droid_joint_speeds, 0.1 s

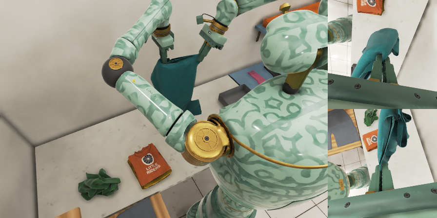R joints 144 13 -134 100 -26 49 -62, 409 19 1387, 3 51 -86, 100 -5 0, 3. L joints 111 30 -90 84 151 -126 11, 476 155 1384, 0 0 -100, 100 1 0, 5. Torso joints 550. Base. Camera -216 424 1914, 62 -22 -75, -40 -91 -6

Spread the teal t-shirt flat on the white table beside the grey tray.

[0.00, 0.00, 0.00, 0.00, 0.00, 0.00, 0.00, 1.00, 0.01, 0.00, 0.00, 0.01, 0.02, 0.00, 0.01, 0.97, 0.000, 0.000, 0.000, 0.00]
